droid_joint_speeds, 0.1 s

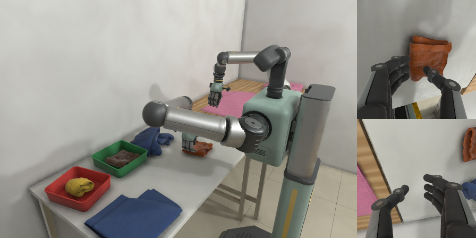R joints 142 54 -132 106 -81 30 50, 491 -346 187, 1 8 -100, 9 99 8, 32, tips 0 -26 145, 23 23 147, 0 24 146, -23 23 147. L joints 107 37 -106 125 -55 5 -84, 435 32 66, 5 -37 -93, 10 -92 37, 28, tips 0 24 145, 23 -22 146, 0 -22 147, -23 -22 146. Torso joints 618. Base. Camera -181 1050 764, 52 -75 -41, -82 -57 0

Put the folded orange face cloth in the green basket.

[0.00, 0.00, 0.00, 0.00, 0.00, 0.00, 0.00, 0.75, 0.000, 0.000, 0.000, 0.000, 0.000, 0.000, 0.000, 0.000, 0.000, 0.000, 0.000, 0.000, -0.06, -0.04, -0.02, 0.00, 0.03, -0.09, 0.00, 0.78, 0.000, 0.000, 0.000, 0.000, 0.000, 0.000, 0.000, 0.000, 0.000, 0.000, 0.000, 0.000, 0.000, 0.000, 0.000, 0.00]
